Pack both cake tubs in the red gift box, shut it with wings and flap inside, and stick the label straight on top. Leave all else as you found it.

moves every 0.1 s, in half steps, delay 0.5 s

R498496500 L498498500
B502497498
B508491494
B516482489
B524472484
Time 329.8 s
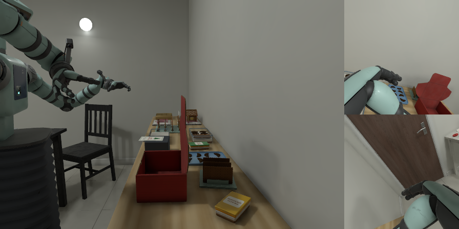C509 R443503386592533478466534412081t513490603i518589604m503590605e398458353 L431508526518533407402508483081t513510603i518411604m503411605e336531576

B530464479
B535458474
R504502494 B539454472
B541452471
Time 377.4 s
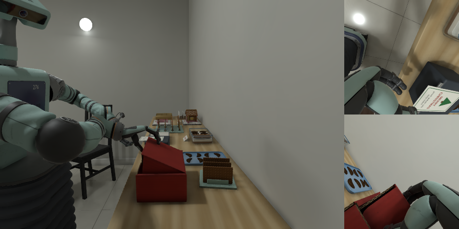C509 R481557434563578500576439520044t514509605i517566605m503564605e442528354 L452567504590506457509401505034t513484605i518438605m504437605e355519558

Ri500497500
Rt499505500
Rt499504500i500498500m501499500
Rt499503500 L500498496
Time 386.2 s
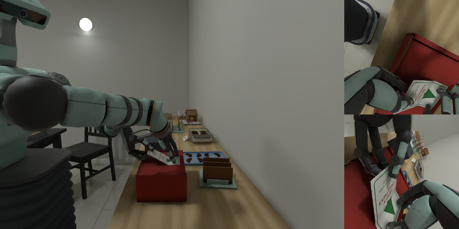C509 R500562420538593500509496599036t512515605i517563605m504564605e443507338 L480557420591527468529404501003t515469605i522453606m505453605e427553494

Li500504501
L498498500
Rt503500500 L496498500
Ri502502501 L494498500
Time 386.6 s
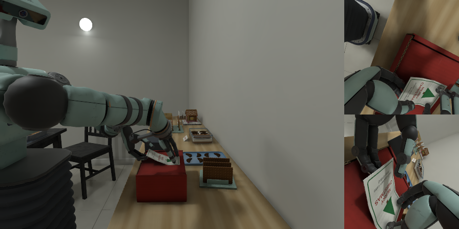C509 R500562420538593500509496600036t512515605i517563605m504564605e443507338 L480556421591527468529404501018t514475605i518442604m504447605e427553494

L494498500
Rt503500500 L492496500i500502499m500501500
L492496500
L494498500
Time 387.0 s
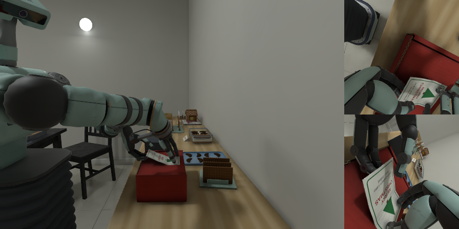C509 R500562420538593500509497599036t512515604i518563605m504564605e443507338 L480557421591527468529404501017t513475605i518445606m503446605e427553494

L494498500e494506494
L494498502
L492498502i500499500
Ri501503501 L490498501
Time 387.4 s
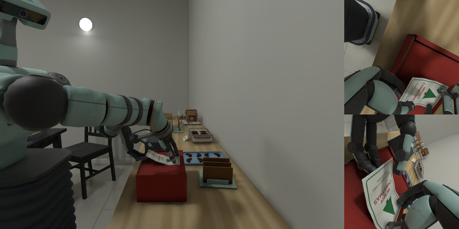C509 R500562420538592500509496599036t513515604i518563605m504564605e443507338 L479556421591527468529404501016t513475605i518447605m503446605e426553494

L488498501
L486498501
L484498501
L488498501
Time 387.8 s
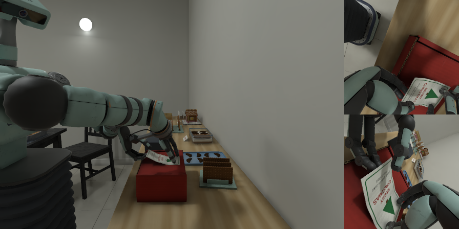C509 R500562420538592500509496599036t513515604i518563605m504564605e443507338 L477556421591527468529404501016t513475605i518447605m503446605e425554493

Rt503500501
hold
hold
hold
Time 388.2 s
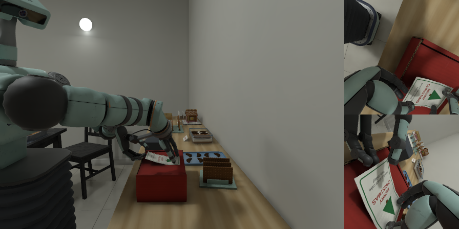C509 R500562420538592500509496600036t513515604i518563606m504564605e443507338 L475556420591527468528404501016t513475605i518446605m503446605e424555493

Ri501503500
hold
hold
R499496486 L501496514
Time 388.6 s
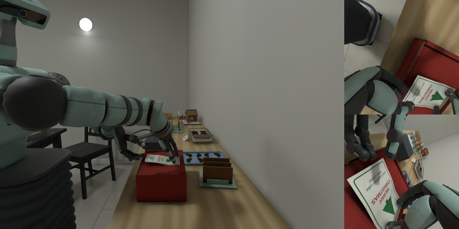C509 R500562420538592500509496600036t513515605i518563606m504564605e443507338 L473556420591527468529404501016t513475605i518446605m503446605e424555493

R499486472t503499500e493486478 L500492530
R498494466t501499500 L498486548
R496508470t498500500i500498500 L497482560
R495508482i499498500 L501482568e485494553
R492504492t498500500i499496500 L506484572e483494553
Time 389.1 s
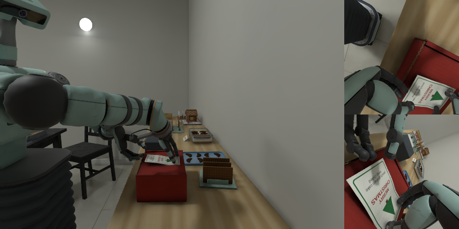C509 R500562419538593499509497600037t514516605i518566606m504564605e443507337 L474556422591527468529404501016t513475605i518446605m503446605e424555494

R480494499i500495500 L512486574e483490555
R466486500i500495499 L516488571e481488555
R456496500i500498500 L515486563e482486547
R456512502 L511488556e484488539
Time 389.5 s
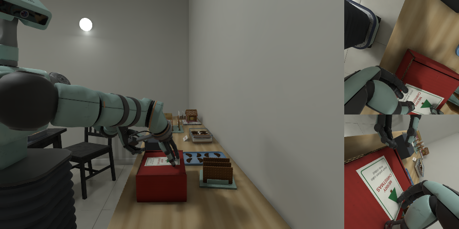C509 R500562413538593500509497600038t514515605i518567606m504564605e441506333 L474554434591527467529404501016t513475605i518446605m503446605e422555505

R472512501i500501500 L506490542e487492527
R488504503 L503494526e491496514
R497494512i501501500 L503496512
R499484524t500500499i502502500
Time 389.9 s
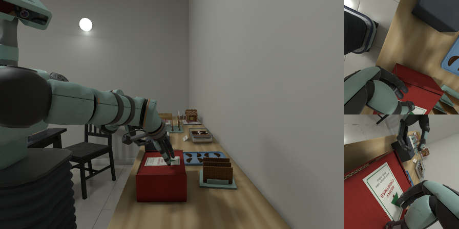C509 R494561413538593499509497600036t513515605i517562605m504564605e439504329 L478551449591527467529404501016t513475605i518446605m503446605e418552517

R500494530i501501500
R498512530
R497512518
R494502504
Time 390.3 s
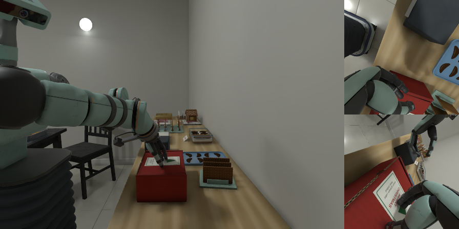C509 R491562414538593499509497600036t513515605i517563605m504564605e439504329 L479550456591527467529404501016t513475605i518446605m503446605e415551521

R480494499i500505501
R464486500
R456496500
R456512498i501500500
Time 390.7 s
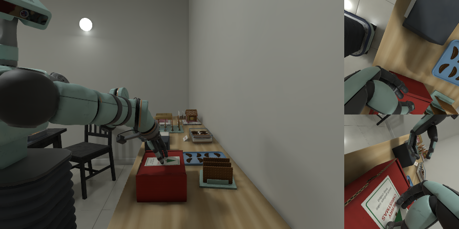C509 R491562420538593499509497600035t512515604i517560604m504564605e441505333 L479550456591527468529404501016t513475605i518446605m503446605e415551521

R472512499i500499500
R488504497
R497494484i501499500
R499486472
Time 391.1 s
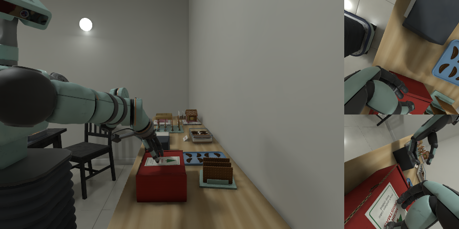C509 R485562420538593499509497600037t513515604i517564605m504564605e440505331 L480550456591527468529404501016t513475605i518446605m503446605e415551521

R498494468
R498510468
R499512480
hold
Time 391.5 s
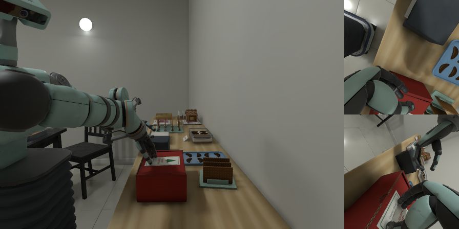C509 R481562418538593499509497600037t513515604i517564605m504564605e439505329 L479550456591527468529404501016t513475605i518446605m503446605e415551521

hold
R500504498498500500500i501496500
Ri501496500
Ri501495500
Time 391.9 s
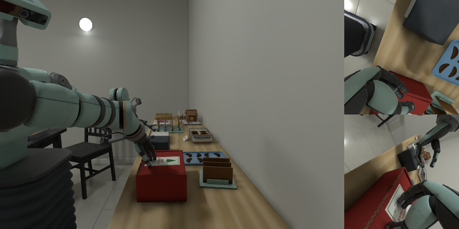C509 R481563413538593500509496600038t513515604i517566605m504564605e436504325 L479550456591527468529404501016t513475605i518446605m503446605e415551521

L498496498
Ri501494500
hold
Ri501493500 L498498498
hold
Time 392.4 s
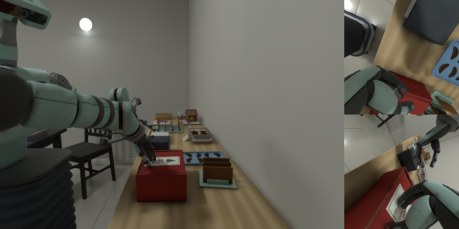C509 R481563413538593500509496600038t513515604i517566605m504564605e436505324 L479550456591527468529404501016t513475605i518446605m503446605e415551521

Ri501493500
R498496496t500494501i501500500m500506500 L498494500t500506500i500495500m500494500
R498478496t500488500i501507500m500512500 L496490506t500511500i500489500m500489500
R487458489t500486500i500514500m500514500 L495484512t500514500i500486500m500487500
R467446472i499513500 L491478518m500490500
R452446454 L489474525
R447448445 L489474527
R445452443500500500500 L491474524
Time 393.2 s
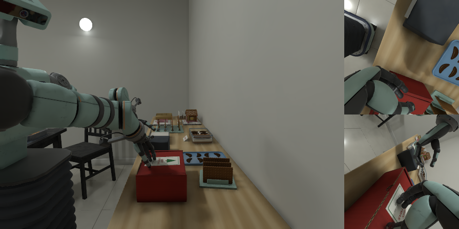C509 R481561412538593499509497600045t512510605i519566606m504569605e436503324 L479549456591527468529404501026t513480605i518442605m503441605e416551522

R447456447 L493478520e499488512
R458462454 L495484516e498492508
R470472467 L497488512e498494506
R481484483 L496492508e498494504
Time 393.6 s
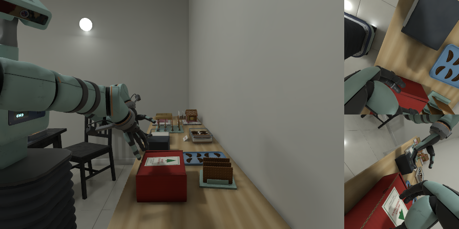C509 R472550404538592499509497600066t512500604i518578606m503579605e428495314 L478545461591527468529404501046t513490605i518432605m503432605e415547527

L498496504e500498500
R498496500 Le502500498
hold
hold
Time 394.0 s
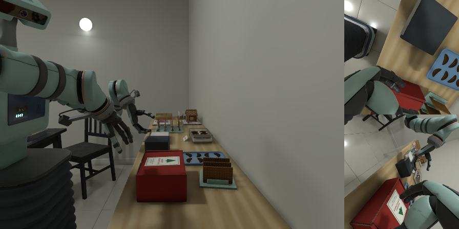C509 R463542394539592499509497600066t512500604i518579606m503579605e417488306 L477541465591527468529404501046t513490605i518431605m503432605e414545530

R496498500
L496496500
L496496502
hold
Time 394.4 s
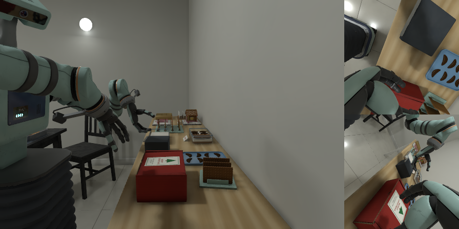C509 R463541393538592499509497600066t512500604i518579606m503579605e416487305 L477541465591527468529404501046t513490605i518431605m503432605e414544530

L496498500
hold
hold
hold
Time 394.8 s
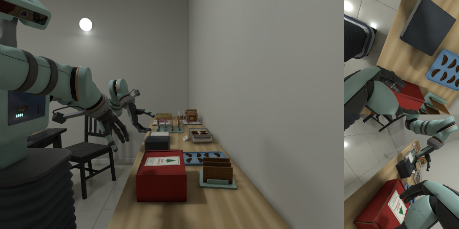C509 R462541393538592499509497600066t512500604i518579606m503579605e415487305 L477541465591527468529404501046t513490605i518431605m503432605e414544531

hold
hold
hold
hold
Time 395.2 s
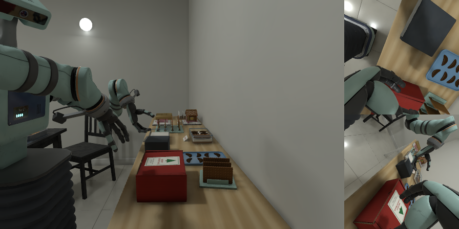C509 R462541393538592499509497600066t512500604i518579606m503579605e415487305 L476541465591527468529404501046t513490605i518431605m503432605e414544531

hold
hold
hold
hold
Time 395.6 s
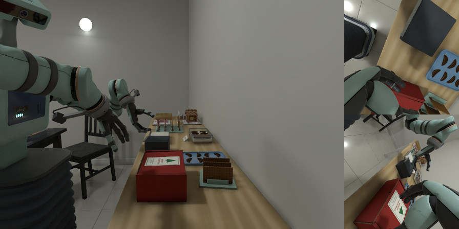C509 R462541393538592499509497600066t512500604i518579606m503579605e415487305 L476541465591527468529404501046t513490605i518431605m503432605e414544531

hold
hold
hold
hold
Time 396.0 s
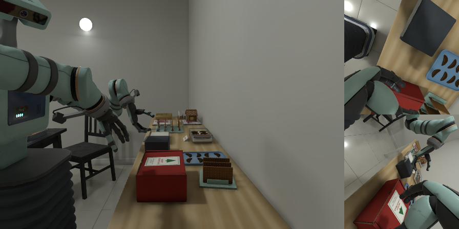C509 R462541393538592499509497600066t512500604i518579606m503579605e415487305 L476541465591527468529404501046t513490605i518431605m503432605e414544531

done
